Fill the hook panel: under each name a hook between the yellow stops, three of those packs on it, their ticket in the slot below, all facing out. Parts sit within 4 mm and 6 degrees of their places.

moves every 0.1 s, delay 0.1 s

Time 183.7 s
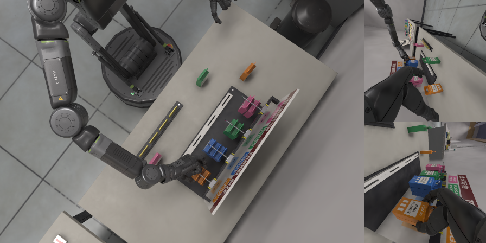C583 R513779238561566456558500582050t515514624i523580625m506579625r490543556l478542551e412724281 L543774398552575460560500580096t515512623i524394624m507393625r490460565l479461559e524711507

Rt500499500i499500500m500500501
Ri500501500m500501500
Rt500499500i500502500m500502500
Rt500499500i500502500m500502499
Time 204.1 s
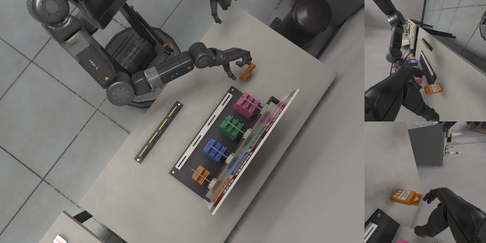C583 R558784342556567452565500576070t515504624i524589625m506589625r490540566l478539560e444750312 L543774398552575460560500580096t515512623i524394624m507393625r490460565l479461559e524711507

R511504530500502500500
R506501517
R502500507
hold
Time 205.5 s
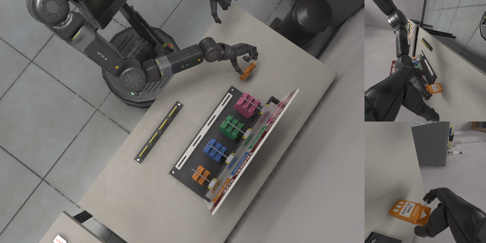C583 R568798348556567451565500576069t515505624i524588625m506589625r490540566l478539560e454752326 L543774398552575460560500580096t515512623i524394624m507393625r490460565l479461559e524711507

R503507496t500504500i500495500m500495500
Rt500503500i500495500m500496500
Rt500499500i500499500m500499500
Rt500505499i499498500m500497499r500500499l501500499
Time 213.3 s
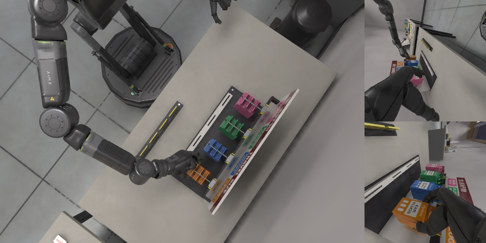C583 R508779242562565456558500582050t515514624i524579625m506579625r490543556l478542551e404726282 L543774398552575460560500580096t515512623i524394624m507393625r490460565l479461559e524711507

Rt500499500i500501500m500501500
Rt500499500i500501500m500501500
Rt500499500i500502500m500502500
Rt500499500
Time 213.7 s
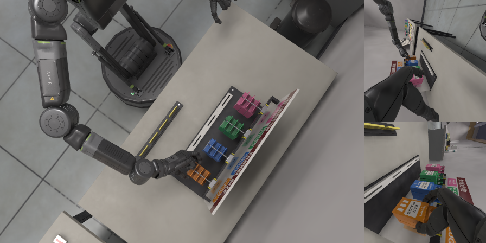C583 R508779242562565456558500582054t515512624i524581625m506581626r490543556l478542551e404726282 L543774398552575460560500580096t515512623i524394624m507393625r490460565l479461559e524711507

Rt500497500i500503500m500503500
Rt500497500i500504500m500504500r500499502l500499501
Ri500503500r500498506l501498505
Ri500501500r500499505l500499504
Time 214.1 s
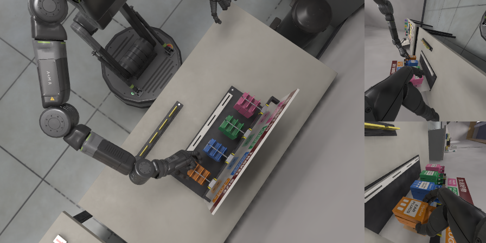C583 R508779242562565456558500582059t515509624i524584625m506584626r490543556l478541551e404726282 L543774398552575460560500580096t515512623i524394624m507393625r490460565l479461559e524711507

R498497502t500497500i500502500m500503500r500499503l500499503
R490488508t500496500i500504500m500504500r500498504l501498503
R484479514501502499500t500504500i500496500m500496500r500499505l501499505
R487472517505507499500t500511500i500489500m500489500l501500504e471480495
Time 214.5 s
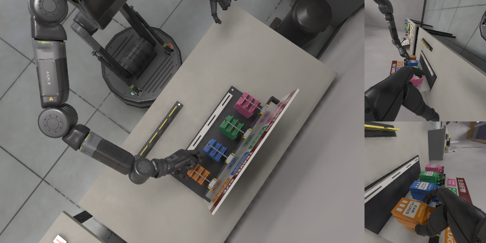C583 R507777243562565456558500582066t515507624i524587625m506587626r490540562l478539556e401725281 L543774398552575460560500580096t515512623i524394624m507393625r490460565l479461559e524711507

R497471518509512499500t500512500i500488500m500488500e480477495
R506474516511515499500t500511500i500488500m500488500
R509479514511516499500t500510500i500488500m500487500
R508483511511516499500t500509500i500488500m500488500
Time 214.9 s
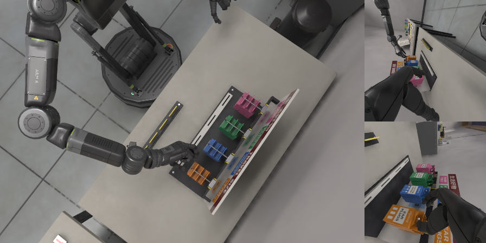C583 R505767250556569454569492572042t515518625i524575626m506575626r490540566l479539560e393717279 L543774398553575460560500580096t515512623i524394624m507393625r490460565l479461559e524711507

R503487508512516499500t500510500i500494500m500494500
R495495503512516499500t500500499m500498499
R488503499512516498500t500505498i499496499m500495498r500500499l500500499
R479513494512516498500t500502500i500498500m500498500r501500500l501500500e486490501
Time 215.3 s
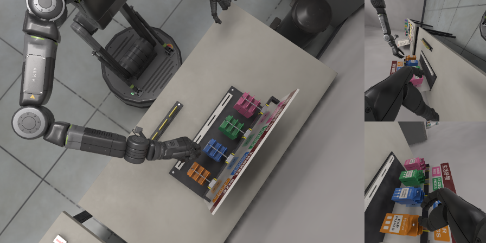C583 R506762253547576454583481553022t515528624i524565626m506565626r490540566l479539560e391710278 L543774398552575460560500580096t515512623i524394624m507393625r490460565l479461559e524711507

R471521490512516499500t500503500i500498500m500499500l501500500e484492502
R466526486512516499500t501507499i500497499m500498499r500500498l500500498
R464529485512516499500t500501500i500501500m500501500r499500500l499500500
R464530486511517499500t500501500i500499500m500499500e478514507
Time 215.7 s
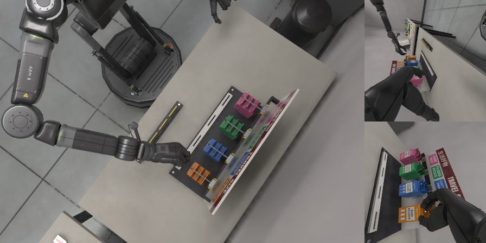C583 R495770250538582458592472529016t515531624i524562625m506562625r491540565l479539559e385707279 L543774398552575460560500580096t515512623i524394624m507393625r490460565l479461559e524711507

R466528488511517499500t500504499i500498499m500498499r500500499l500500499e478520510
R466526492511517499500t500499501i500501501m500501501r500500501l501500501
R468522496511517499500i500502501m500502501
R470520502511516499500
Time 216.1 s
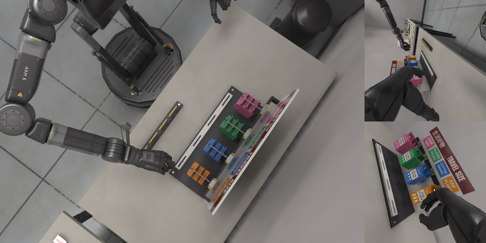C583 R480782245531588463595468503011t516534623i524560625m506561624r490540565l478539558e376714283 L543774398552575460560500580096t515512623i524394624m507393625r490460565l479461559e524711507

R472518507512516499500
R474515511511516499500
R475514515511517499500
R476512519511517499500
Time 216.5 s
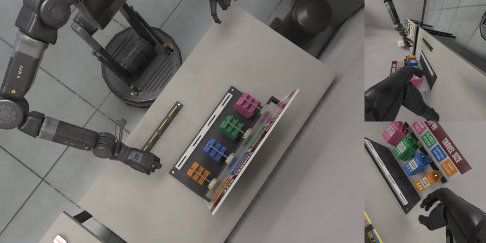C583 R468790248524593472592469476017t515531625i524563626m506563625r490540566l479539560e367721289 L543774398552575460560500580096t515512623i524394624m507393625r490460565l479461559e524711507

R478510523511516499500
R481507524511515499500
R484505523509513499500
R489503516506509500500
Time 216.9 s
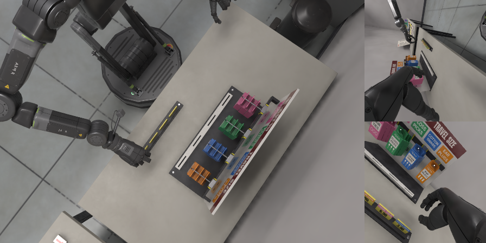C583 R459794257521596481583473452017t515531625i524563626m506563625r490540566l479539560e359725295 L543774398553575460560500580096t515512623i524394624m507393625r490460565l479461559e524711507

R494502510504505500500
hold
hold
hold
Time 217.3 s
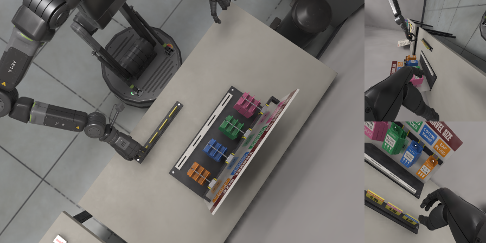C583 R456795262520597486578476443017t515531625i524563626m506563625r490540566l479539560e356725298 L543774398553575460560500580096t515512623i524394624m507393625r490460565l479461559e524711507

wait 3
R501500500
hold
hold
R501500500
hold
hold
R502515499
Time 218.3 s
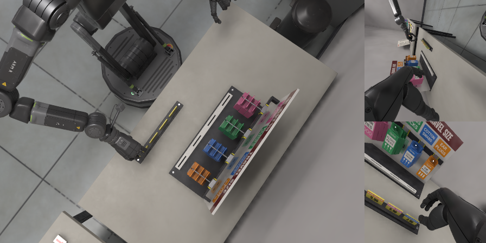C583 R456796262520597486578476443017t515531625i524563626m506563625r490540566l479539560e356726298 L543774398553575460560500580096t515512623i524394624m507393625r490460565l479461559e524711507

R503529498
R504538497501500501500
R505537497t500504500i500496500m500497500
R504530498t500506500i500493500m500495500
